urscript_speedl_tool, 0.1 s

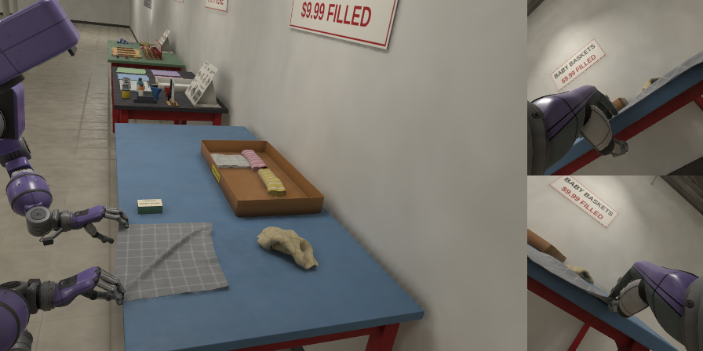R -269 681 823, 78 57 27, 54 -82 19, 0, tips 16 41 123, 22 53 125, 4 49 124, -13 47 122. L -375 708 1146, 73 64 25, -60 77 -21, 54, tips 15 -13 124, 21 -81 125, 4 -81 125, -13 -82 122. Base. Camera 694, 5 37 93, 99 -12 0

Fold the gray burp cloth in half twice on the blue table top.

speedl(in_tool([0.000, 0.000, 0.000, 0.00, 0.00, 0.00]), a=5) # right
rq_move(255) # right
set_thumb([0.000, 0.000, 0.000]) # right
set_index([0.000, 0.000, 0.000]) # right
set_middle([0.000, 0.000, 0.000]) # right
set_ring([0.000, 0.000, 0.000]) # right
speedl(in_tool([0.000, 0.017, -0.020, 0.00, 0.00, 0.00]), a=5) # left
rq_move(121) # left
set_thumb([0.000, 0.000, 0.000]) # left
set_index([0.000, 0.000, 0.000]) # left
set_middle([0.000, 0.000, 0.000]) # left
set_ring([0.000, 0.000, 0.000]) # left
set_base([0.000, 0.000, 0.00])
